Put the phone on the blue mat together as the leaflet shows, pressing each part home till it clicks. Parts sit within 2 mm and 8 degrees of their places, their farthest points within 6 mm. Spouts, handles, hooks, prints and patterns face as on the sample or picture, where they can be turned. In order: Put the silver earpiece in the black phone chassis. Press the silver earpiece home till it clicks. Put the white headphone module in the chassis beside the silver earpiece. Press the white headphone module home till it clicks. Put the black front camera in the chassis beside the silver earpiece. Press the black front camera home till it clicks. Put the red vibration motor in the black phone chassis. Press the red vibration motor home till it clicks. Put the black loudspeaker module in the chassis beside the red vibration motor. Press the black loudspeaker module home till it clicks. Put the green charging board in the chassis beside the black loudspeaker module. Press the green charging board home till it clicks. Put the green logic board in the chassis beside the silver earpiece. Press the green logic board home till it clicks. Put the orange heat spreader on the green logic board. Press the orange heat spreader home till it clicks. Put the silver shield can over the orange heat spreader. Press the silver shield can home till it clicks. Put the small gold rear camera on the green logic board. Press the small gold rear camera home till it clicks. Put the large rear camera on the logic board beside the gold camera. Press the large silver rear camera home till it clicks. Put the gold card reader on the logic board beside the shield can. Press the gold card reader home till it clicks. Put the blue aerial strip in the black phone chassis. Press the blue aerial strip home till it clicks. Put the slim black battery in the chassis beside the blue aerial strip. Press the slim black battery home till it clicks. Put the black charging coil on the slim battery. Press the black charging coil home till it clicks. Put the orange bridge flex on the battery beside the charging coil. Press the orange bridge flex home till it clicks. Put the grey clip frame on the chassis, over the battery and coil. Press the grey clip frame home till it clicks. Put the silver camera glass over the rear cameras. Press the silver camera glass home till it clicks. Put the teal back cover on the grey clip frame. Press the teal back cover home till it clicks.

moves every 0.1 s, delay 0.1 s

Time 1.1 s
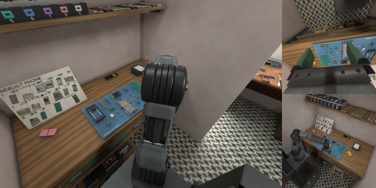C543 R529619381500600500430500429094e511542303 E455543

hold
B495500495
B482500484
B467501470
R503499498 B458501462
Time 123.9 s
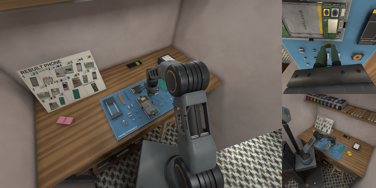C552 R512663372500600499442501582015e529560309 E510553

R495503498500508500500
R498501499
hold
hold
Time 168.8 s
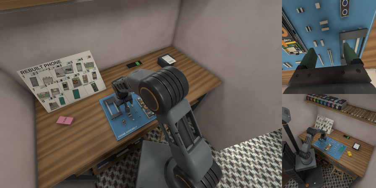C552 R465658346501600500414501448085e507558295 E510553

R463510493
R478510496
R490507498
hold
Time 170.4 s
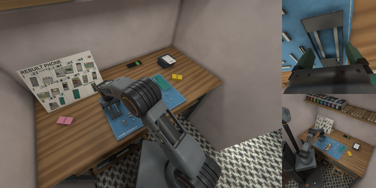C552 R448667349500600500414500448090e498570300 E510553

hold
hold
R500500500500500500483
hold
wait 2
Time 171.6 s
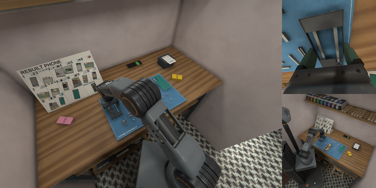C552 R448667349500600500414500448077e498569300 E510553

R505489500
R512490501
R524491502
R538492503
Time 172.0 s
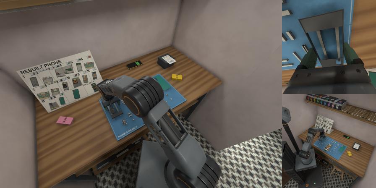C552 R451663349500600500414500448077e502565299 E510553

R547493504
R550495504
R550497504
R550498504
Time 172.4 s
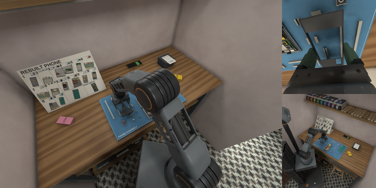C552 R471661351499600500414500448077e512557298 E510553

R549499504
R548501503
R549503503
R550505504
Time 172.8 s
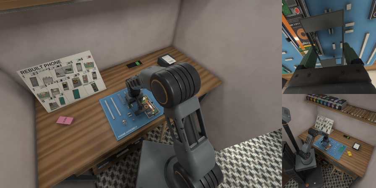C552 R492661352499600500414500448077e522552298 E510553

R542506504
R529507502
R515505501
R506502500
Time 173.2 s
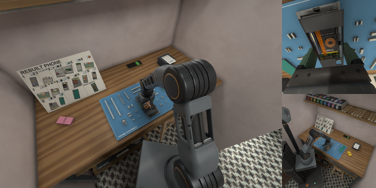C552 R508664354500600500414500448077e528552300 E510553

hold
hold
R499500500
hold
hold
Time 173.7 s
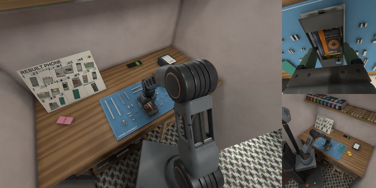C552 R509664354500600500414500448077e528552300 E510553

R500503500
R500506500
R499506500
R500505500
R500503500
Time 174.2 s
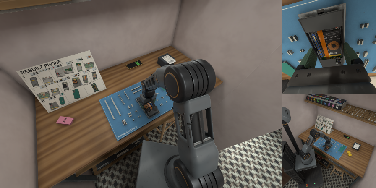C552 R508666354500600500414500448077e527553301 E510553

R500503500
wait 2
R500501500500500500510
R500500500500500500505
hold
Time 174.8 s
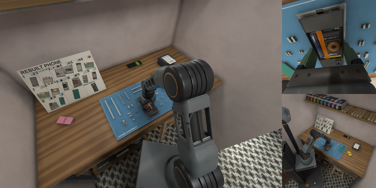C552 R508667354500600500414500448077e527553301 E510553

hold
hold
hold
R500498500
R500495500
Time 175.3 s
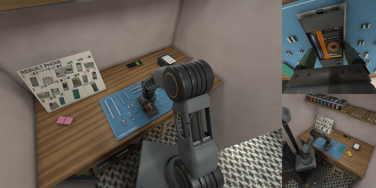C552 R508667354500600500414500448082e527553301 E510553

R500494500
hold
hold
hold
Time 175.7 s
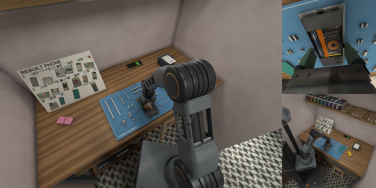C552 R508665354500600500414500448082e528552300 E510553

R501500500500500500484
hold
R500500500
hold
hold
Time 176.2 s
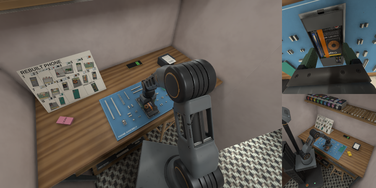C552 R508665354500600500414500448066e528552300 E510553

hold
R500501500
R501502500
R501504500
R501505499
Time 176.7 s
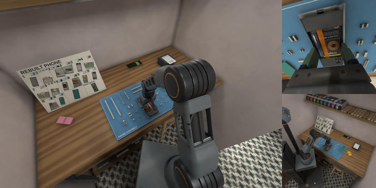C552 R509665354500600500414500448066e528552301 E510553

R500505499
R500508499
R500510499
R500512499
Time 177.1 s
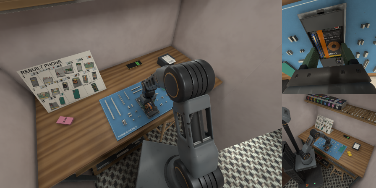C552 R508666354500600501414500448066e527553302 E510553

R500513499
R500515499
R501517498
R501519498
R501520498
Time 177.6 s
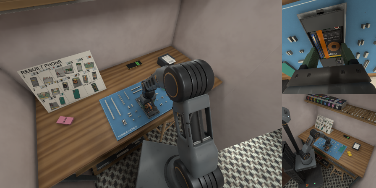C552 R508666355500600501414500448066e527553302 E510553

hold
R501514499499500499500
R500505499
R500500499
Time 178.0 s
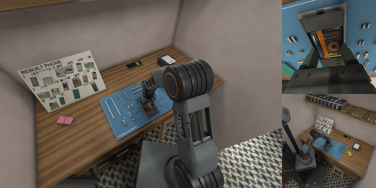C552 R508666354499600500414500448066e527553302 E510553

hold
hold
R500501500
hold
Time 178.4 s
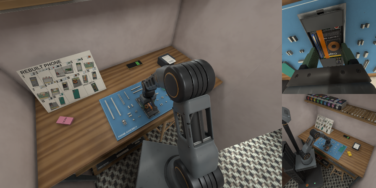C552 R509666354500600500414500448066e527553301 E510553

R500498500500500500466
R500493500
R497489497
R492488492
